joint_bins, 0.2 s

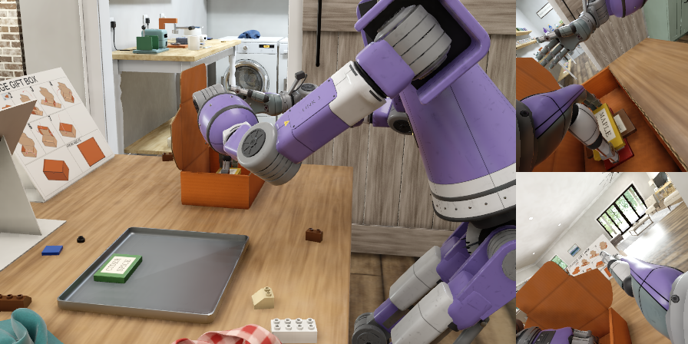R joints 10 41 25 100 117 -44 8, 476 -344 951, 38 90 -20, 93 -37 6, 29, tips 56 104 74, 27 143 96, 4 153 102, -18 145 97. L joints 73 -1 -55 77 57 -72 -31, 462 -171 829, -1 -1 -100, -4 100 -1, 87, tips 15 3 125, 21 -98 126, 4 -99 125, -13 -98 122. Torso joints 416. Base. Camera 129 1193 1248, 18 -94 -29, -98 -19 1

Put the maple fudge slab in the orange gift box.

128 128 128 128 128 128 128 78 128 128 128 128 128 128 128 128 128 128 128 128 127 128 127 126 128 130 126 191 127 130 128 128 128 128 128 128 128 128 128 128 128 128 128 128
